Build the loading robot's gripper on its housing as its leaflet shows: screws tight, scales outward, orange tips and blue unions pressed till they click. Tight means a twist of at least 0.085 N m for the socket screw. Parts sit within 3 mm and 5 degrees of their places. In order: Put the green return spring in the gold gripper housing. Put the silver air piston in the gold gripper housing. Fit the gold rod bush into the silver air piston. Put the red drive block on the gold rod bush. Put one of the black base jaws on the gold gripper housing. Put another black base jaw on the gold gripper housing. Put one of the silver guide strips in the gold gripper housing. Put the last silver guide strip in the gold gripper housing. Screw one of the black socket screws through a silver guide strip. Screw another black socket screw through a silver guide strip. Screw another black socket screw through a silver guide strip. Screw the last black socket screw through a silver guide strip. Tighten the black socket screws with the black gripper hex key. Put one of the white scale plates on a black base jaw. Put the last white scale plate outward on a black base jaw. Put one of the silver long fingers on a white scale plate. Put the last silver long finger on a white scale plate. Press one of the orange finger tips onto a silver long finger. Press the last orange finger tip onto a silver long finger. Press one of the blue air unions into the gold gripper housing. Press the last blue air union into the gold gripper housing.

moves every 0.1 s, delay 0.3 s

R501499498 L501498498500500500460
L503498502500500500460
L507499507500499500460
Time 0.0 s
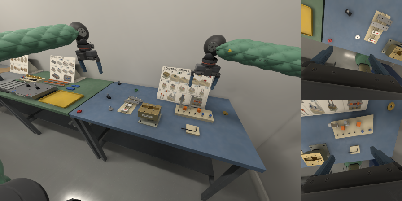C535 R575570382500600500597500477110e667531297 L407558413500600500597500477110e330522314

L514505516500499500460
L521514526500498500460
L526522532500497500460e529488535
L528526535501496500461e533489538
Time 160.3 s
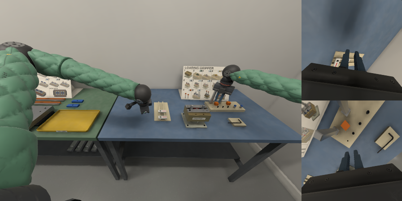C535 R625610401500600499579500438014e677553285 L491608378500587550481451585016e371522356

R513513506500474499500
R507510502500485499500
R503503501501493500500
hold
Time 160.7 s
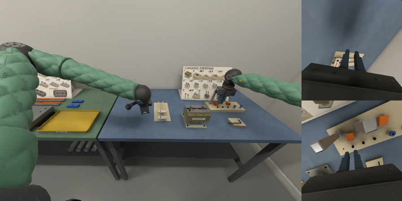C535 R634618406500600500599500488014e676556286 L491609378500587550482451585016e371523356

hold
hold
hold
hold
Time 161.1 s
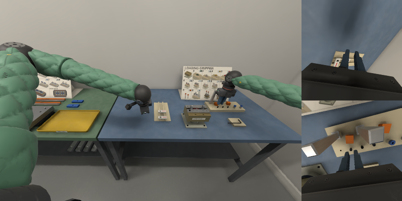C535 R636620406500600500600500498014e676557286 L491609378500587550482451585016e371523356

R498498499
hold
R498498499
hold
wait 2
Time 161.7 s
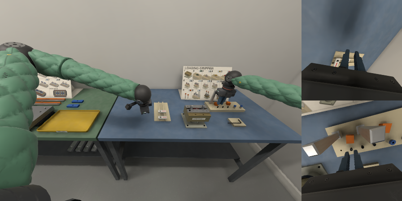C535 R636620406500600501600500498014e676557286 L491609378500587550482451585016e371523356

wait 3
R499506500500500500504
R499513500
R499515500
R499514499
R499509499
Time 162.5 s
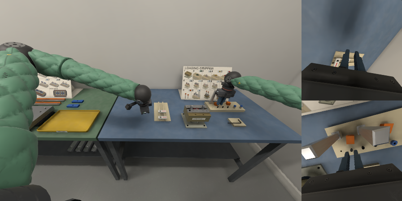C535 R635622407500600500600500498016e676558286 L491609378500587550482451585016e371523356

R499503499
hold
hold
R499499499500500499482
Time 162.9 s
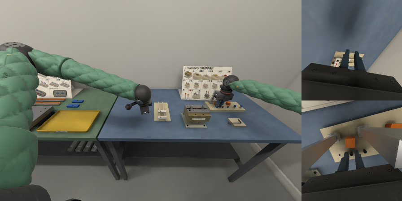C535 R635628407500600500600500498018e676560286 L491609378500587550482451585016e371523356

hold
R499498499500500500500
hold
hold
hold
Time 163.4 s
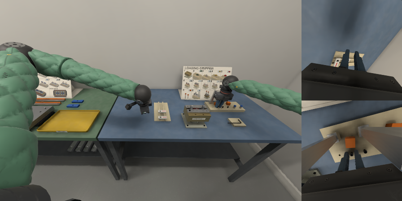C535 R635628407500600500600500498009e676561287 L491609378500587550482451585016e371523356

R499493499
R499485499
R497474498500501500500
R492465495500502500500
